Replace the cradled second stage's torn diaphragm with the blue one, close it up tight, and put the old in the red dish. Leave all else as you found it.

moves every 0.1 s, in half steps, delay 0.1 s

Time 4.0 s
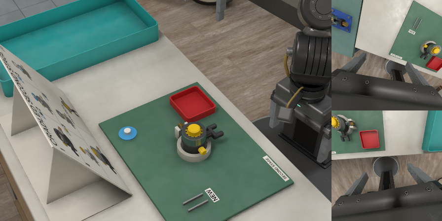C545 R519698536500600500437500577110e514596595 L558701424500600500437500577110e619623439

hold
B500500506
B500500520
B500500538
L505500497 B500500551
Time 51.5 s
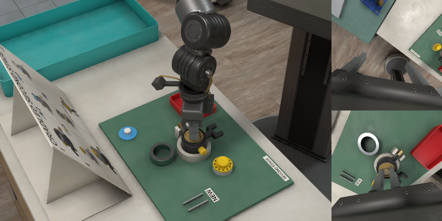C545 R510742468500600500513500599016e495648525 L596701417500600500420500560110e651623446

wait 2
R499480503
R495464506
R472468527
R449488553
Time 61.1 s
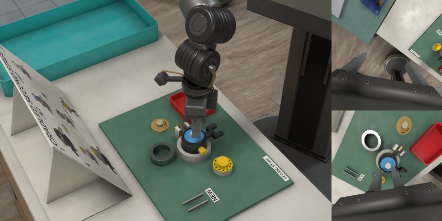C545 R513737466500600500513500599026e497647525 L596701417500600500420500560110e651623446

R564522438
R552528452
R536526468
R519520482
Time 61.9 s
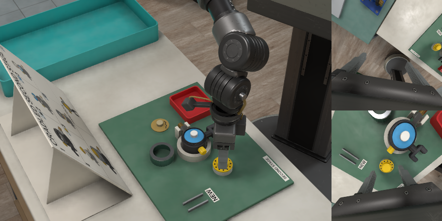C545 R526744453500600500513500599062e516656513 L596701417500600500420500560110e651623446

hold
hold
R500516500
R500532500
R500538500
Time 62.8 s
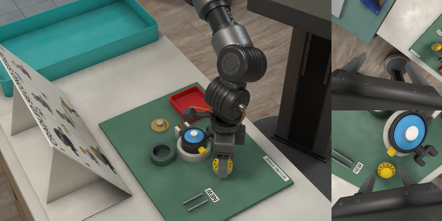C545 R527752453500600500513500599062e515661512 L596701417500600500420500560110e651623446

R500506500
R500504500
hold
hold
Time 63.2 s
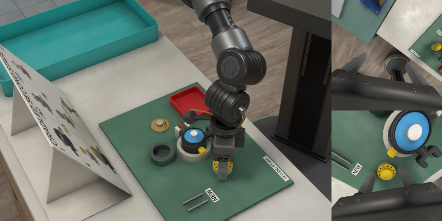C545 R526754453500600500513500599062e515662511 L596701417500600500420500560110e651623446

R500500500500500500460
R500500500500500500460
R501500502500500500460
R501500502500500500460
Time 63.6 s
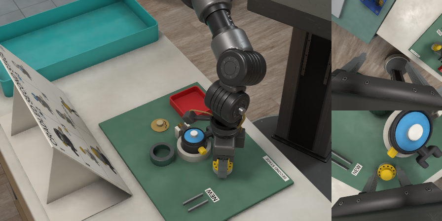C545 R526754453500600500513500599047e515662511 L596701417500600500420500560110e651623446

R500500500500500500490
R500500500500500500490
R500500500500500500490
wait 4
R500480500
R498458501
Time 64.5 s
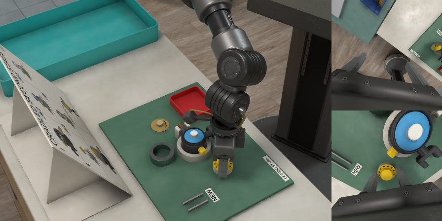C545 R527754453500600500513500599046e515662511 L596701417500600500420500560110e651623446

R495438506
R487430514
R467434533
R445446550
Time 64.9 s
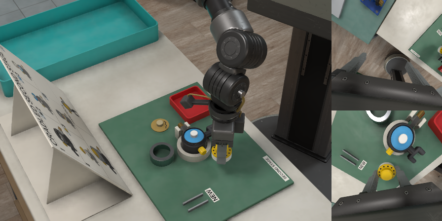C545 R525741454500600500513500599046e514654514 L596701417500600500420500560110e651623446

R431462562
R434478563
R454500546
R474518525
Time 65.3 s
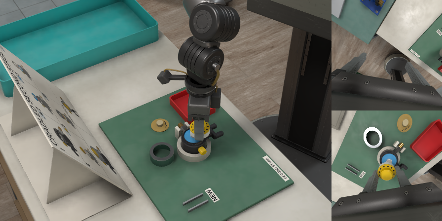C545 R512735467500600500513500599046e500646524 L596701417500600500420500560110e651623446

R491524508
R497520502
R500514500
R498508501
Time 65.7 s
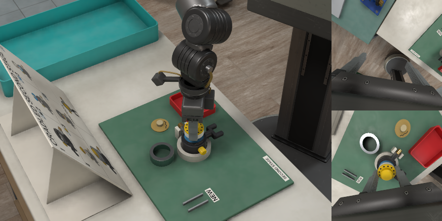C545 R510739468500600500513500599046e495647526 L596701417500600500420500560110e651623446

R500504500
hold
hold
hold
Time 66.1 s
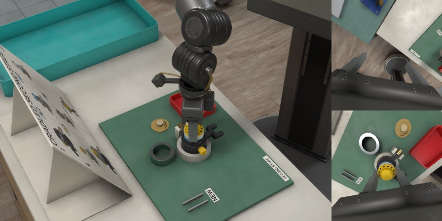C545 R510740468500600500513500599046e495648525 L596701417500600500420500560110e651623446

hold
R498500501
R498504501
R500506500
R501506502
R501506502
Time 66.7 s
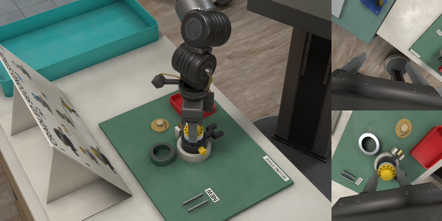C545 R510741468500600500513500599046e495649525 L596701417500600500420500560110e651623446

R500508500
R500506500
hold
hold
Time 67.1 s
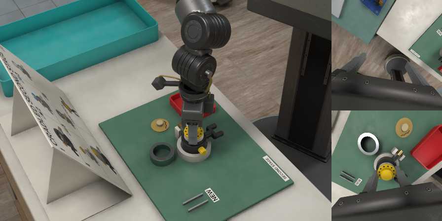C545 R510742469500600500513500599046e495649525 L596701417500600500420500560110e651623446

R500500500500500500510
hold
hold
hold
R501496502
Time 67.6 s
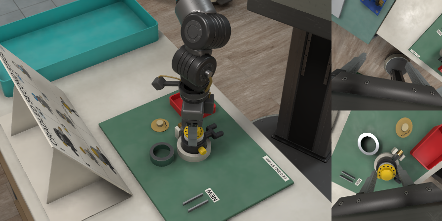C545 R510742468500600500513500599056e495649525 L596701417500600500420500560110e651623446

R501480502
R500460500
R494446499
R485446496
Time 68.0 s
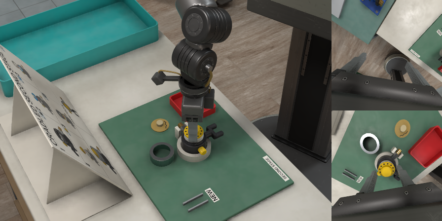C545 R510737468500600500513500599056e495647526 L596701417500600500420500560110e651623446

R456474486
R429508479500500500519
R417538475
R421550477
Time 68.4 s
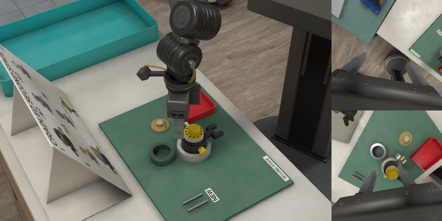C545 R500733465500600500513500599067e496645527 L596701417500600500420500560110e651623446

R448550485
R474544491
R493532497
R498522501
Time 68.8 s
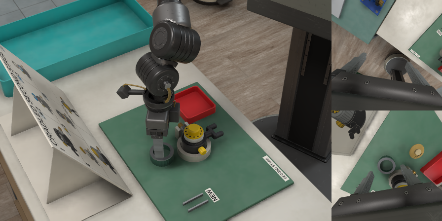C545 R490743463501600500513500599075e495653523 L596701417500600500420500560110e651623446

R500512500
R500508500
hold
hold
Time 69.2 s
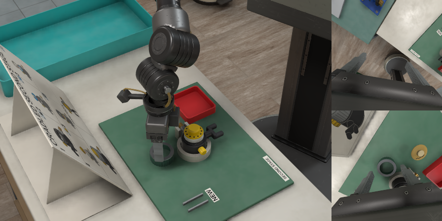C545 R490746463500600500513500599075e495655523 L596701417500600500420500560110e651623446

hold
R500518500
R500536500
R500540500
R500528500
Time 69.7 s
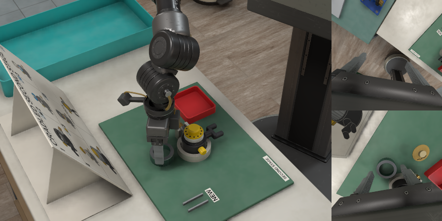C545 R490749463500600500513500599075e494658522 L596701417500600500420500560110e651623446

R500518500
R500510500
R500504500
hold
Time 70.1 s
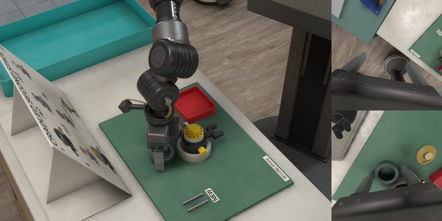C545 R490754462500600500513500599075e494661522 L596701417500600500420500560110e651623446

hold
R500500500500500500460
R500500500500500500460
R500500500500500500460
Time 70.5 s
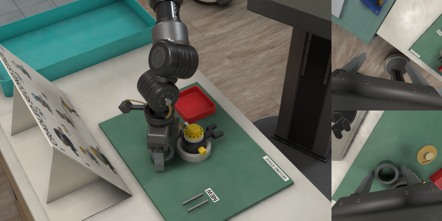C545 R490754462500600500513500599068e494661522 L596701417500600500420500560110e651623446

R500498500500500500460
R500498500500500500490
R501500502500500500490
R501500502500500500490
hold
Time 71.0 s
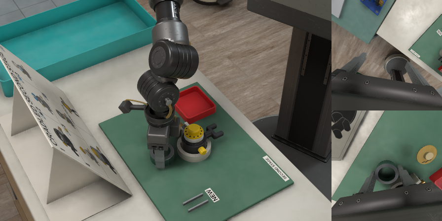C545 R490754463500600500513500599059e494661522 L596701417500600500420500560110e651623446

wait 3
R500478500
R500452500
R500422500
R504408502
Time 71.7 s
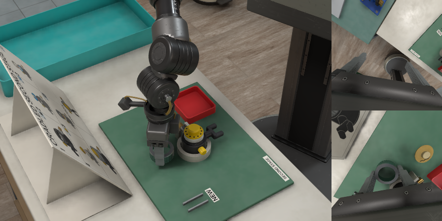C545 R490750462500600500513500599059e494658522 L596701417500600500420500560110e651623446

R520412508
R541428513
R568448521
R587466527
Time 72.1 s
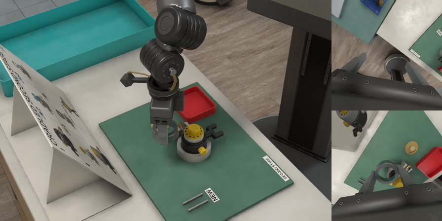C545 R494733464500600500513500599059e496646526 L596701417500600500420500560110e651623446

R576496525
R550522516
R525544507
R508548502
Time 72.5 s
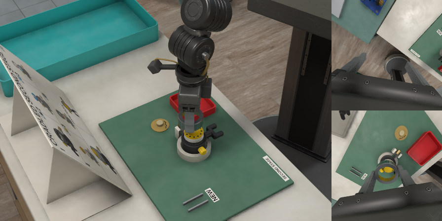C545 R509730468500600500513500599059e497642527 L597701417500600500420500560110e651623446

R501538502
R500524500
R500516500
R500510500
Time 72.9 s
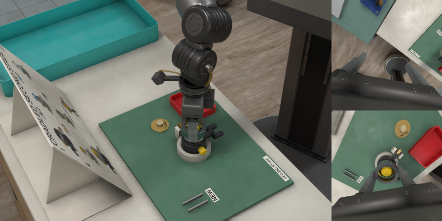C545 R510738468500600500513500599059e495647526 L596701417500600500420500560110e651623446

hold
hold
hold
hold
hold
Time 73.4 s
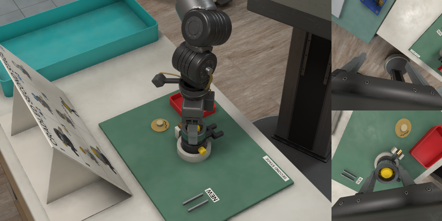C545 R510740468500600500513500599059e495648525 L596701417500600500420500560110e651623446

R500502500
R500504500
R500506500
R500506500
R500506500
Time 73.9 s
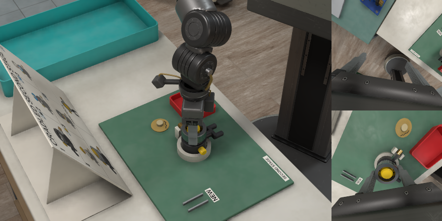C545 R510741468500600500513500599059e495648525 L596701417500600500420500560110e651623446

R501506502
R501506502
hold
hold
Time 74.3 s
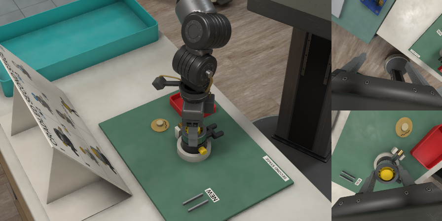C545 R510742468500600500513500599059e495649525 L596701417500600500420500560110e651623446

R500500500500548500500
R500500500500594500500
R500502500500614500500
R500502500500616500500
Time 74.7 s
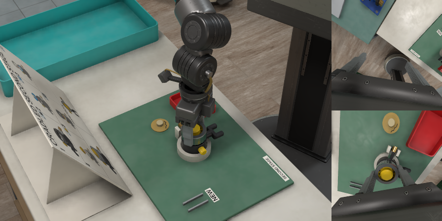C545 R510742468500600500553500585059e494651525 L596701417500600500420500560110e651623446

R500502500500616500500e496510501
R500502500500616500500e502500499
R501502502500616500500e500500500
R501502502500616500500e500500500
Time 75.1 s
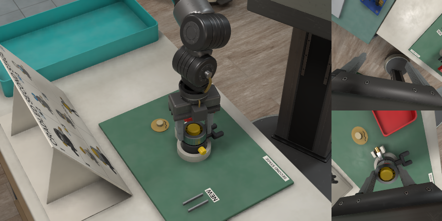C545 R510742468500600500598500518059e493654525 L596701417500600500420500560110e651623446

R501502502500616500500e500500500
R501502502502616499500e500500500
R501502502502618499500e500500500
R501502502500618500500e500502500
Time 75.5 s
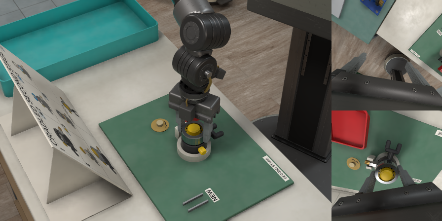C545 R510742468500600500579500439059e492654525 L596701417500600500420500560110e651623446

R501502502500616500500e500500500
R501502502502616499500e500502500
R501502502502616499500e500502500
R501502502500616500500e500500500
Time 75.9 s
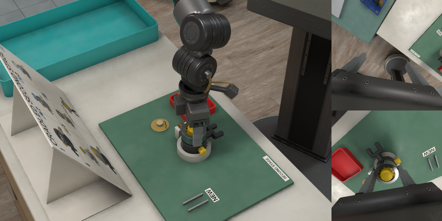C545 R510742468500600500508500400059e493654525 L596701417500600500420500560110e651623446

R501502502500616500500e498502501
R501502502500618500500e500500500
R501502502500616500500e497506499
R501502502500616500500e500500500
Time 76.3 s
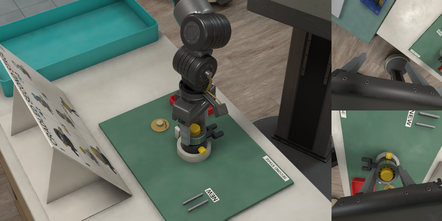C545 R510742469500600500431500427059e493654525 L596701417500600500420500560110e651623446

R500504500501616497500e498502501
R500504500501616497500e500500500
R500502500500616500500
R500502500500610500500e499506498
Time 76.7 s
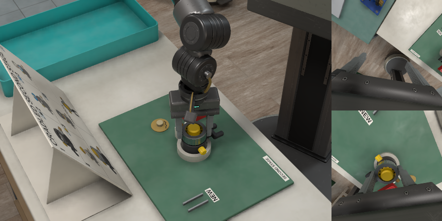C545 R510742469500600500400500502059e493654525 L596701417500600500420500560110e651623446

R500502500500572500500
hold
R500502500500504500500
hold
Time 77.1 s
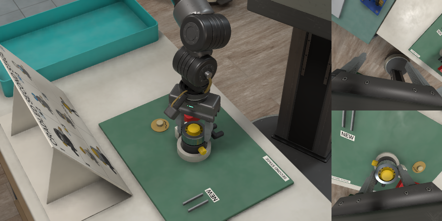C545 R510742469500600500410500543059e492655525 L596701417500600500420500560110e651623446

hold
R500500500500500500500
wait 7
R500502500500498500510
R500502500500490500500
R500502500500456500500
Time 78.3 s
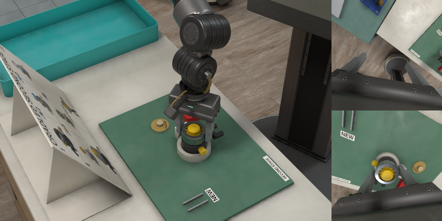C545 R510742468500600500409500542069e492655525 L596701417500600500420500560110e651623446

R500498500500418500500
R501498502500394500500
R501498502500386500500e514470503
R500498500500384500500
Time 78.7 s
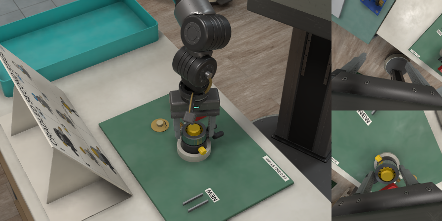C545 R510742469500600500401500484069e493653525 L596701417500600500420500560110e651623446

R500498500500382500500
R500498500499384498500e515470504
R500498500500386500500e511478505
R501498502500384500500
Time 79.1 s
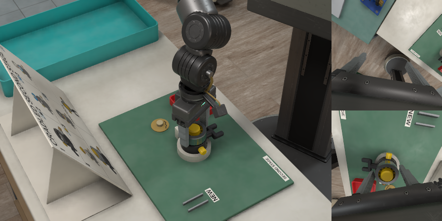C545 R510742468500600500446500416069e497647525 L596701417500600500420500560110e651623446

R500500500500382500500e503496501
R498500501500384500500e497502502
R500500500500384500500
R500500500500382500500e500500500
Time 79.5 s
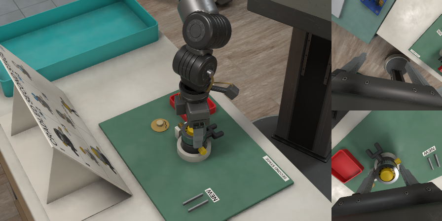C545 R510742469500600500526500403069e498645525 L596701417500600500420500560110e651623446

R500500500500384500500e496502501
R500500500499386498500e496502501
R498500501500382500500e500500500
R498500501500382500500e498502501
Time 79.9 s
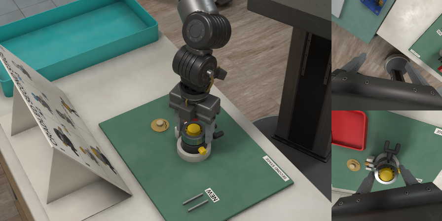C545 R510742468500600500589500454069e498645525 L596701417500600500420500560110e651623446

R500500500500382500500e499498503
R500500500500384500500e498498504
R500500500500382500500e498500501
R500500500500384500500e500500500
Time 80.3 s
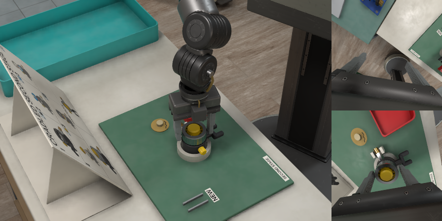C545 R510742469500600500593500536069e498645525 L596701417500600500420500560110e651623446

R500500500500384500500e501498502
R500500500500386500500e498500501
R500498500500396500500
R500498500500434500500
